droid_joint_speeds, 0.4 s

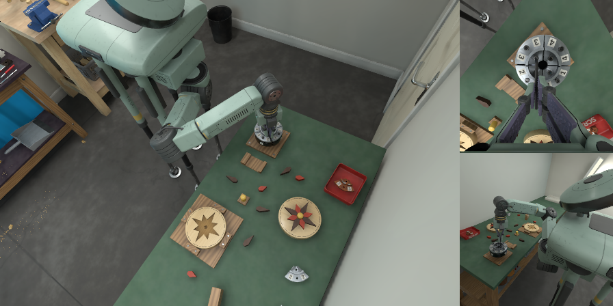R joints 70 108 -63 121 -61 102 -78, 581 -25 122, 1 1 -100, 70 72 1, 3. Torso joints 571. Base. Camera 838 -528 996, -34 35 -87, 84 54 -11

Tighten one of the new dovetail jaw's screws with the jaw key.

[0.39, 0.22, 0.05, 0.22, 0.23, -0.22, 1.72, 1.00, 0.000, 0.000, 0.000, 0.000]
